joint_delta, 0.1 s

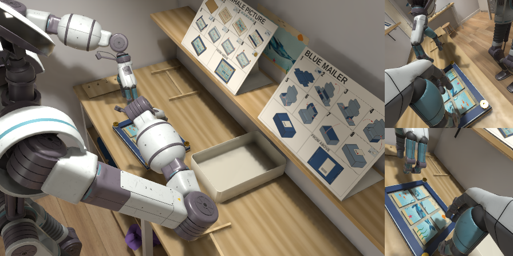R joints 65 27 -79 124 27 -83 59, 498 117 174, 0 -1 -100, 86 50 0, 59, tips 21 18 154, 33 98 155, 9 98 155. L joints 70 79 -77 108 115 -60 -75, 498 375 174, 0 0 -100, 0 100 0, 60, tips 21 -18 153, 33 -98 155, 9 -98 154. Torso joints 547. Base. Camera -25 -972 1342, 40 61 -68, 86 -51 5

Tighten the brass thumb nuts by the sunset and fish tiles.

done
